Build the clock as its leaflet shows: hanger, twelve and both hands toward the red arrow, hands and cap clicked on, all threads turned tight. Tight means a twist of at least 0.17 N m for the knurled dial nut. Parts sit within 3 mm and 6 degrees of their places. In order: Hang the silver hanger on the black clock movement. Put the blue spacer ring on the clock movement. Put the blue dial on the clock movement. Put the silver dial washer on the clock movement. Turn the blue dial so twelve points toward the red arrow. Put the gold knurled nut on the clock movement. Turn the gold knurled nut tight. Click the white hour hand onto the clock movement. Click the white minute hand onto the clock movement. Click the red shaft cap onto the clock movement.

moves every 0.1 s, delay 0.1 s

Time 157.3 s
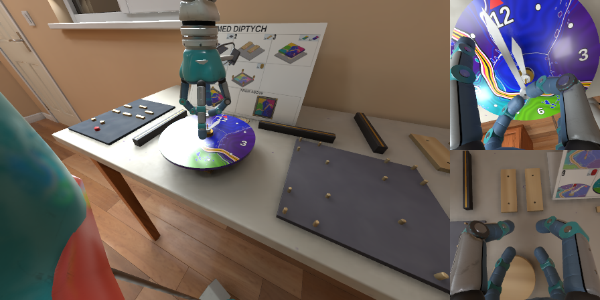C539 R625513278533577555534545417040t500473623i527500623m500527623r473500623e615503184 L490538328500600500600500500008t500511611i578500621m500490611r421500621e420472345 E542539

hold
hold
L499501500500503500500
L499504500500505500500
L499506500500504500500
L499505500
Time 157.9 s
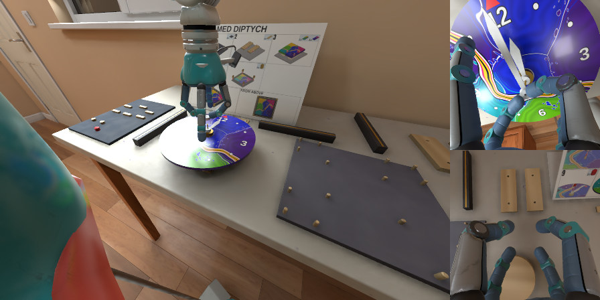C539 R625513278533577555534545417040t500473623i527500623m500527623r473500623e615503184 L490539328500600500600500496008t500511611i578500621m500490611r421500621e421473345 E542539

L500503500
L500500499
hold
hold
L500498500500501500500
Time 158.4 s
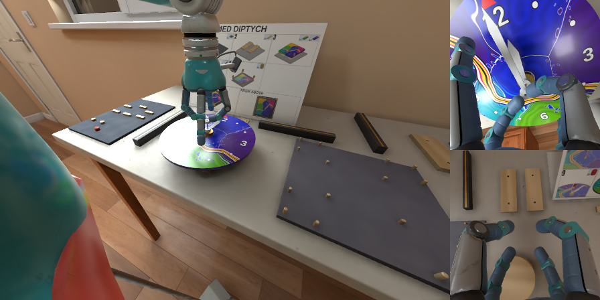C539 R625513278533577555534545417040t500473623i527500623m500527623r473500623e615503184 L490541328500600500600500494008t500511611i578500621m500490611r421500621e421474345 E542539

L500499500
L500500499500501500500
L499502499
L499503499
L500503499
